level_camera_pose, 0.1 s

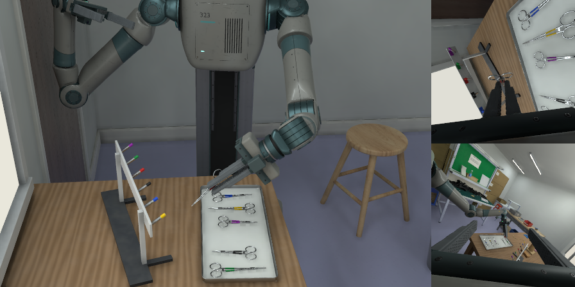R -310 518 1687, 76 7 -64, -57 -38 -73, 128. L 4 807 1192, -78 62 -1, 62 77 -17, 9. Camera 1723, 0 49 87, 100 -1 0
R423629672576507436443462427128 L501702548422562499562577483009

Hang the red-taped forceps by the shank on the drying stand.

L494699551424564500562574526000
